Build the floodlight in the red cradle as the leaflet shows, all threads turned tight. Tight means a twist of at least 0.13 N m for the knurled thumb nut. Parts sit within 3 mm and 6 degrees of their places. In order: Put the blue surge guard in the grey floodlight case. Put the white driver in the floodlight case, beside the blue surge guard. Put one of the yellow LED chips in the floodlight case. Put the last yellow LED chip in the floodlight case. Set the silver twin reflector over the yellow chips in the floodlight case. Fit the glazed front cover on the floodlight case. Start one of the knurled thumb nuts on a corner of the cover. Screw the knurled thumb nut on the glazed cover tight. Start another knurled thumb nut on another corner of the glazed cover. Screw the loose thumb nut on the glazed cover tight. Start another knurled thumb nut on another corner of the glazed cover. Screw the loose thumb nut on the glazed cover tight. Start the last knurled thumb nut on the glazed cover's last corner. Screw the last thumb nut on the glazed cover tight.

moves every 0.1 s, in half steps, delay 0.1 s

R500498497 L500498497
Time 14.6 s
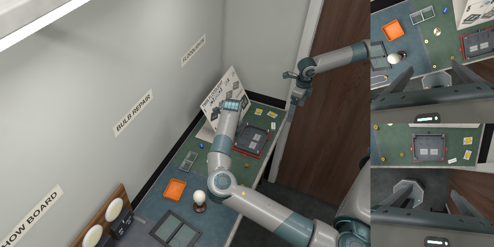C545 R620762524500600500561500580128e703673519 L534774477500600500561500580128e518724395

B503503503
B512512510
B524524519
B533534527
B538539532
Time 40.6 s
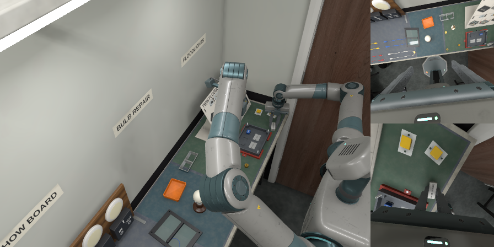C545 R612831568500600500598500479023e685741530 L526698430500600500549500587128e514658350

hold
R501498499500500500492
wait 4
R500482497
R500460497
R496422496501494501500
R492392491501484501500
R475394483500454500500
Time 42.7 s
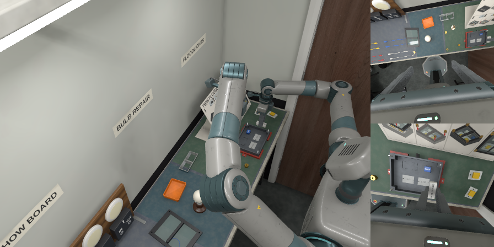C545 R588812554500600500539500592023e673742535 L526698430500600500549500587128e514658350

R432498457501382501500
R432498457501382501500
R432498457499382501500e439506513
R431498456500382500500
R432504457500384500500
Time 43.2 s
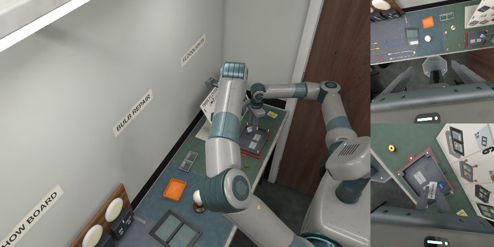C545 R575812546500600500460500592023e661744538 L527698430500600500549500587128e514658350

R438528460501394501500
R449552466501410501500
R468564476500440500500
R483562486
R493546493
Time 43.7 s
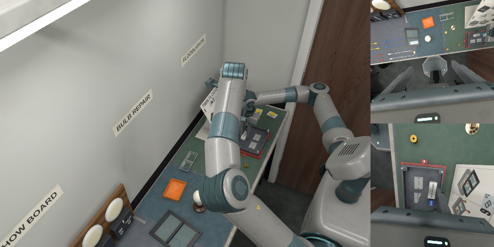C545 R564820540500600500414500552023e650748539 L526698430500600500549500587128e514658350

R499530496
R501514499
R501506499
hold
hold
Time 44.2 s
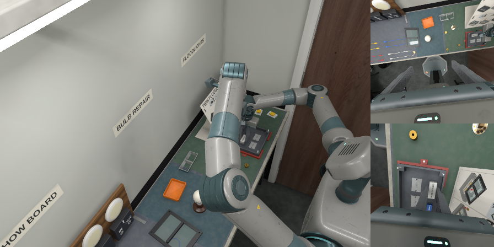C545 R564825540500600500413500549023e649750539 L527698430500600500549500587128e514658350

R500498497500498500500
hold
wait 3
R501500499
R501504499
R501508499
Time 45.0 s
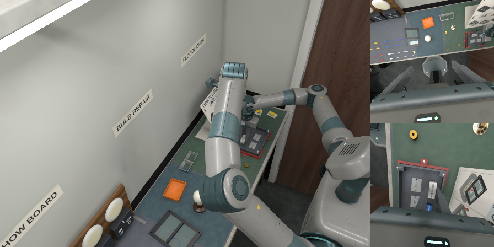C545 R564825540500600500412500548023e649750539 L526698430500600500549500587128e514658350

R501510499
R501510499
R501508499
R500506497
R500504497
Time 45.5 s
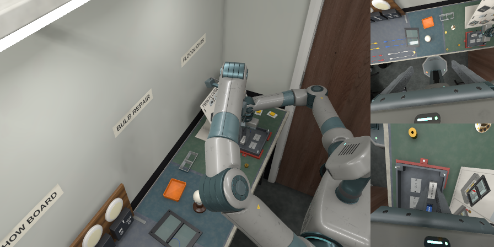C545 R564828540500600500412500548023e649751539 L526698430500600500549500587128e514658350

hold
hold
hold
hold
R500498497500502500510
R500498497500502500509
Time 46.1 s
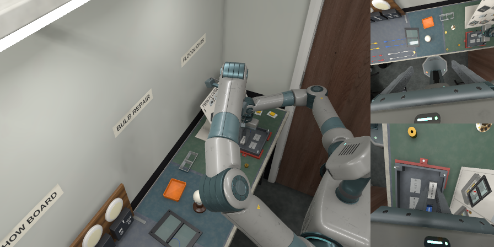C545 R564828540500600500412500548033e648751539 L526698430500600500549500587128e514658350

hold
hold
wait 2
R501482499
R501462499
R506424503500504500500e506470503
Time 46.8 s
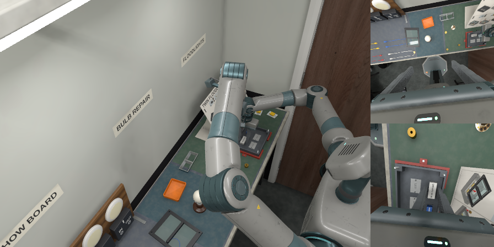C545 R564828540500600500413500549032e648751539 L526698430500600500549500587128e514658350

R516396513500514500512
R547402544500542500500
R578430578500574500500
R604462605500598500500
R616484619500612500500
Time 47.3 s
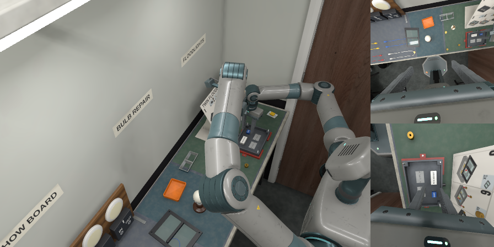C545 R571812548500600500428500569044e654745539 L526698429500600500549500587128e514658350

R621494625500616500500
R620496626500618500500
R621496625501618499500
R621496625501618499500
R623496626501618499500
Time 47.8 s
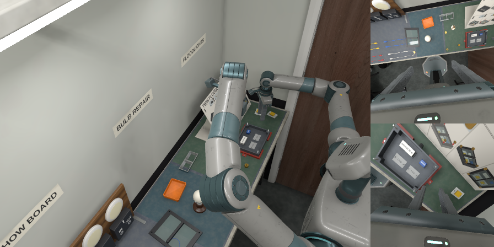C545 R594811573500600499499501600044e670743536 L526698430500600500549500587128e514658350

R620502623501614499500
R604530605501598499500
R582556582503576500500
R551568551503548500500
R527566524
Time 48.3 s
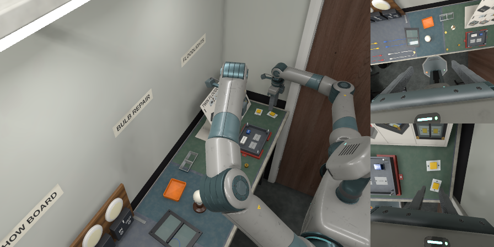C545 R616818595499600499564501577044e675743534 L527698430500600500549500587128e514658349

R510548507
R503530500
R501514499
R500506497
hold
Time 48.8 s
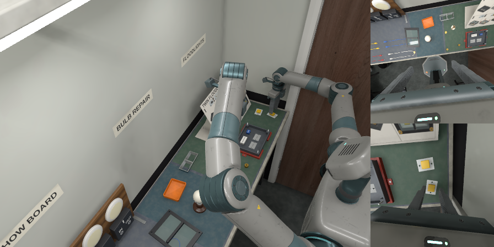C545 R617825596500600500567501574044e675744534 L526698430500600500549500587128e514658349

hold
hold
hold
R500508494
R500518492
R500526492
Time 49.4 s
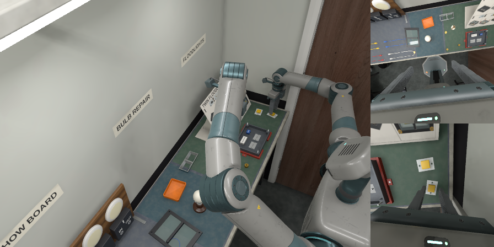C545 R617826596500600500567500574044e675744534 L526698430500600500549500587128e514658349

R500528492
R500522494
R501516496
hold
hold
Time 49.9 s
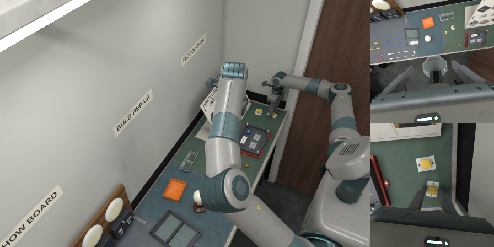C545 R616831595500600500567500574044e674746534 L526698430500600500549500587128e514658349

R500500497
R500498497500500500475
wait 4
R500498497500500500492
hold
hold
R501482499
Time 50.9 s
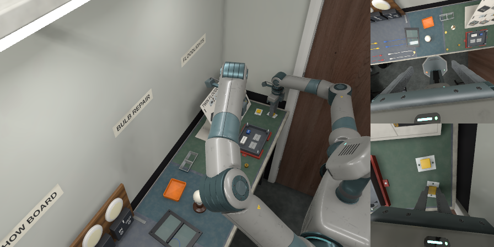C545 R616831595500600500567500574025e674746534 L527698430500600500549500587128e514658349

R500460497
R499422496500498500500
R496392487501490499500
R477394460501462499500
R459416431500430500500
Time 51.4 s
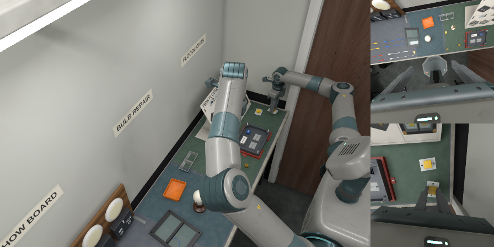C545 R616820595500600500565500576025e676744534 L526698430500600500549500587128e514658349

R441450406500404500500
R432474395500390500500
R428488388499384499500e494494503 Le500504506
R427494387497382500500
R425496385497382500500
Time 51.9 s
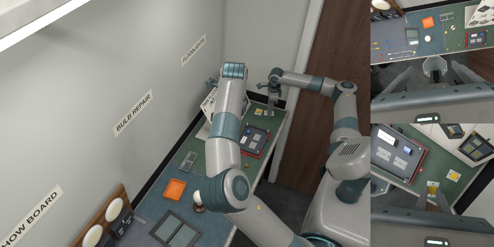C545 R603812575500600501497499600025e678741533 L526698430500600500549500587128e514658350

R427496384497380500500
R428498385500382500500
R430502387499386501500
R438528401499398501500
R449554418499416501500
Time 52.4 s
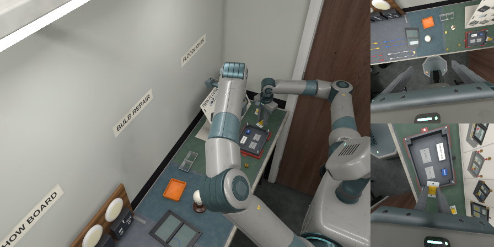C545 R590812555500600501432500573025e673742535 L526698430500600500549500587128e514658350

R469566446500446500500
R485562470500472500500
R494544486
R497528494
R500514497
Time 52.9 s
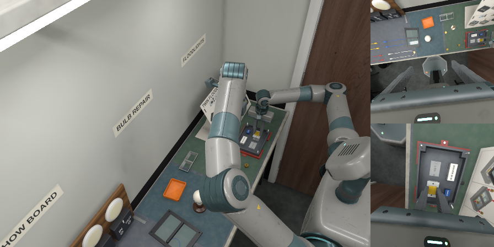C545 R584823547500600500413500549025e668745536 L526698430500600500549500587128e514658350

R501506499
R501502499
hold
hold
hold
hold
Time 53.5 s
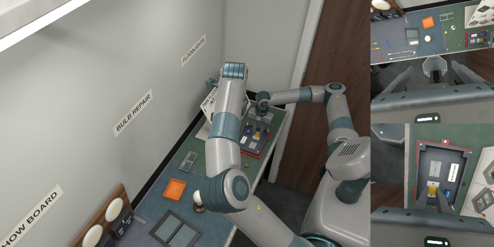C545 R584825547500600500413500549025e668746536 L526698430500600500549500587128e514658350

R500502497500498500500
R501506499
R501510499
R501512499
R501512499
R501512499
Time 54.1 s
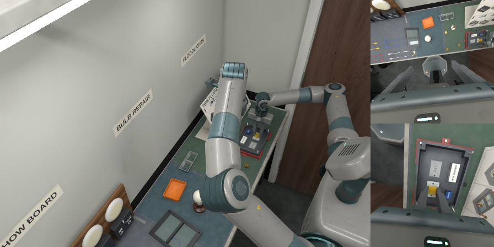C545 R584827547500600500412500548025e668746536 L526698430500600500549500587128e514658350

hold
R500504497
hold
hold
hold
R500498497500500500510
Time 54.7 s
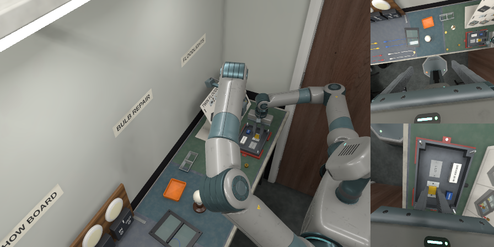C545 R584829547500600500412500548025e668747536 L526698430500600500549500587128e514658350

R500498497500500500509
hold
hold
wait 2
R501480499
R501458499500502500500
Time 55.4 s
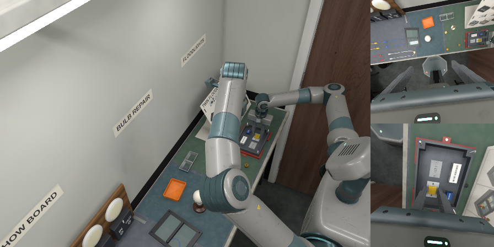C545 R584829547500600500412500548034e668747536 L526698430500600500549500587128e514658350

R503420506500512500500
R506394514500528500510
R508402534500558500500
R514430554500586500500
R517464568500608500500e497488503
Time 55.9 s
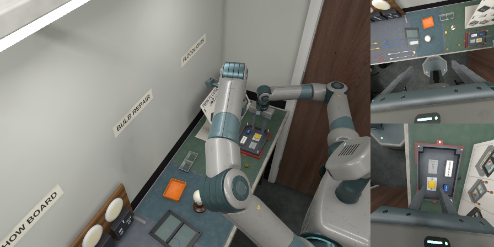C545 R585815549500600500419500559044e669744536 L526698430500600500549500587128e514658350

R518484575500618500500
R517492576500622500500
R517496576501624499500
R518496578501624499500
R518498578501624499500
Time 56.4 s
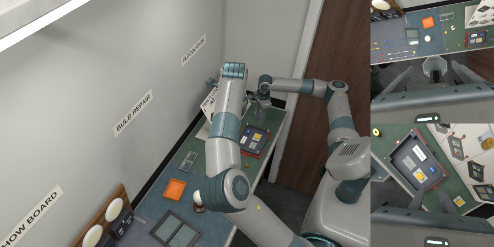C545 R588811564500600499484501599044e669743536 L526698430500600500549500587128e514658350

R518496578501624501500
R520498576501622501500
R520498576501622499500
R518498578501622499500e466502508
R518496578501624499500e463498508
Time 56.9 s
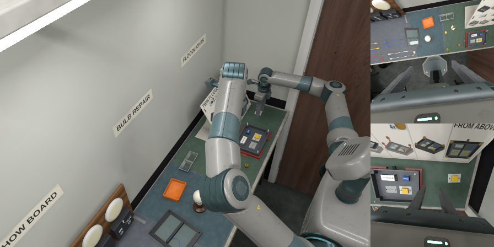C545 R592811581500600499569501572044e664744537 L527698430500600500549500587128e514658350

R518496578501624499500
R518496578503624500500
R518502575503622500500
R517524571503614500500
R515548561501600501500
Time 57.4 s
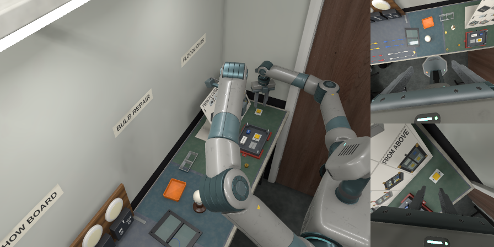C545 R595811595500600499600500504044e658744538 L526698430500600500549500587128e514658350

R511566542500570500500
R508566523
R504552507503516500500
R503532500
R501516499
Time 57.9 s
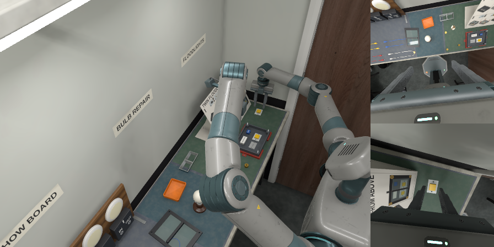C545 R597822604500600499591500459044e652748539 L526698430500600500549500587128e514658350

R501506499
R500502497500500500500
R500500497
hold
hold
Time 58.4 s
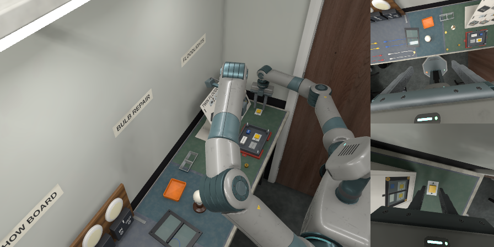C545 R597825604500600500591500458044e652749539 L526698430500600500549500587128e514658350

hold
R501508493
R499518490
R500526489
R500528492
R500522494
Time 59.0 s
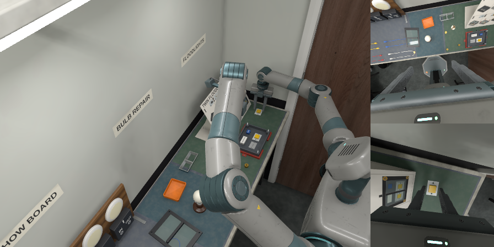C545 R596828603500600500591500458044e652750539 L526698430500600500549500587128e514658350

R500514497
R500508497
hold
hold
hold
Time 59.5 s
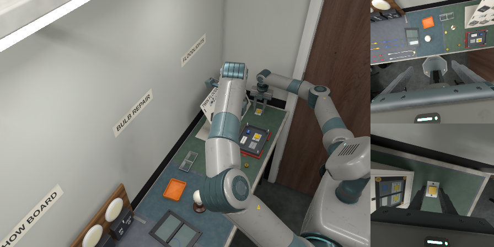C545 R596831603500600500591500458044e652751539 L526698430500600500549500587128e514658350

R500496497500498500475
Re490494501
hold
hold
R503498497500500500492
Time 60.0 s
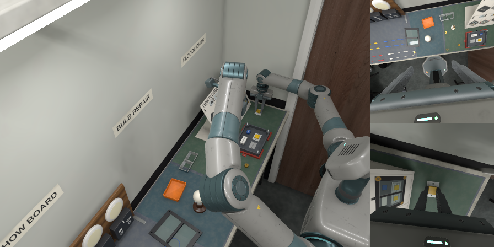C545 R596831603500600500591500459025e652751539 L526698430500600500549500587128e514658350

hold
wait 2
R500482497
R500462497
R499424496
R497396486
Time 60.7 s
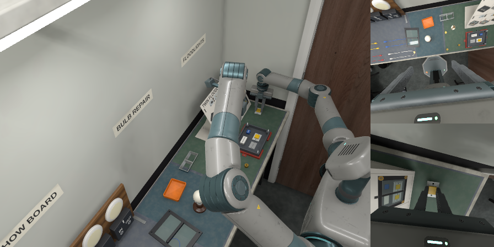C545 R596827603500600500591500459025e653749539 L526698430500600500549500587128e514658350

R487394448500502500500
R475414404500504500500
R465446366500506500500
R458472341
R455488330497506500500
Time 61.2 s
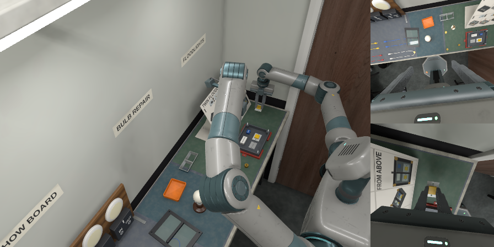C545 R592812589500600501590500457025e660744538 L527698429500600500549500587128e514658349

R452496324497506500500e524492496
R451498323497506500500
R451498323497506500500
R451500323497506500500
R454506329
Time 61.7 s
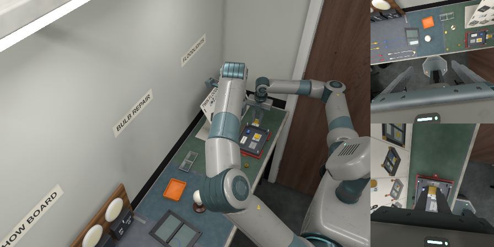C545 R583811556500600501589500454025e666743537 L526698430500600500549500587128e514658350

R462530354497504500500
R471558388
R482568428
R490564462
R497544483499502501500
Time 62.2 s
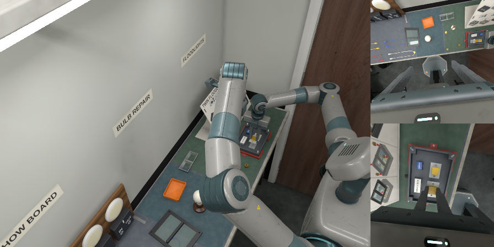C545 R576820533501600501588500452025e661746538 L526698430500600500549500587128e514658350

R500528492
R501514496
R500506497
R500502497
hold
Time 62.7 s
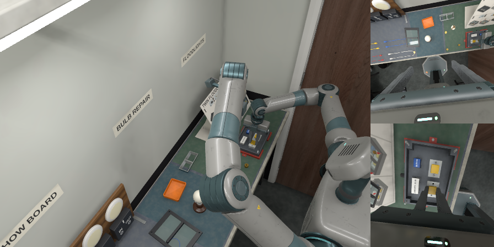C545 R576825532500600500587500451025e661748538 L527698430500600500549500587128e514658350

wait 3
R500500497
R500504497500498500500
R500508497
R501510499
R501510499
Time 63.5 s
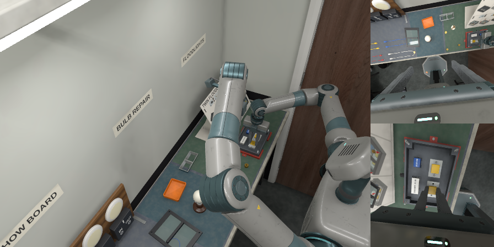C545 R576826532500600500587500452025e660749538 L526698430500600500549500587128e514658350

R501510499
R500508497
R500508497
hold
R501504499
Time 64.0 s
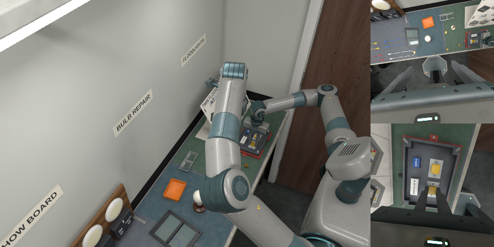C545 R576828532500600500588500452025e660749538 L526698430500600500549500587128e514658350

hold
hold
hold
hold
R500498497500500500510
R500498497500500500509
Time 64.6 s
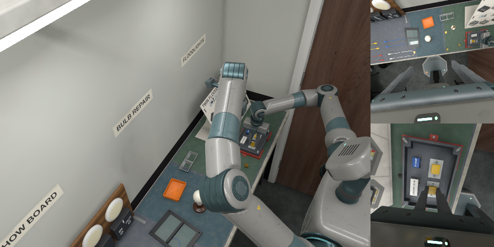C545 R576829532500600500588500452027e660749538 L526698430500600500549500587128e514658350

hold
hold
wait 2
R501482499
R500462497
R494422497
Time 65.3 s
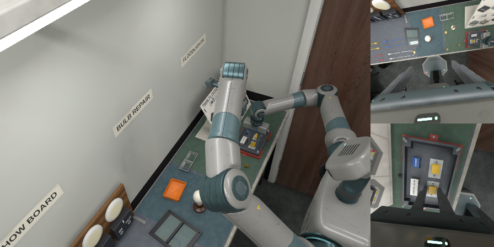C545 R576827532500600500588500452034e660749538 L526698430500600500549500587128e514658350

R482394493500500500538e480472506
R438402480e435482511
R390428469500498500500e385492515
R352462459
R333482454
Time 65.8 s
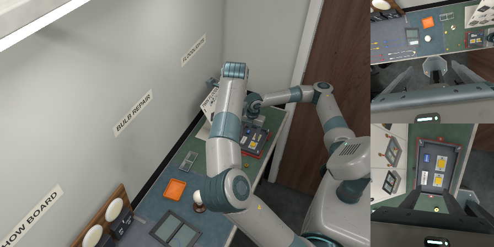C545 R566812529500600500588500452072e653746539 L527698429500600500549500587128e514658350

R326492450501498499500
R326496450501496501500
R325496449
R325496449
R323498450501498501500e328500443
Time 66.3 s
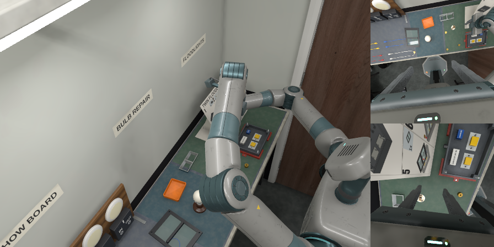C545 R528811519501600499589499454072e611749536 L527698430500600500549500587128e515658350

R325498451501498501500
R325498451
R329502453501496501500
R350526457
R381552466
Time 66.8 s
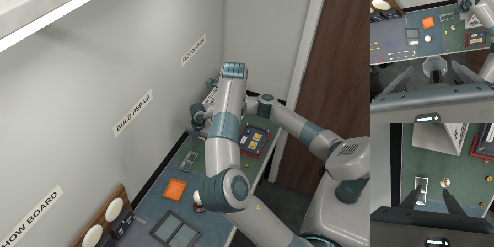C545 R497811511501600499589498455072e584748524 L526698430500600500549500587128e514658350

R425566479
R462566490
R487550499
R497534500
R501518499
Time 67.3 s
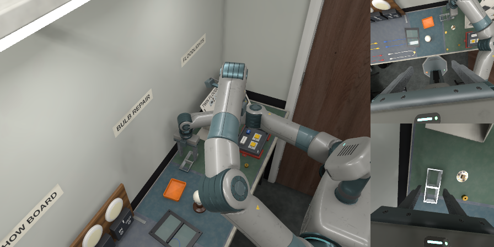C545 R484823507501600499590499456072e569754512 L526698430500600500549500587128e515658350

R501510499501500501500
hold
hold
hold
hold
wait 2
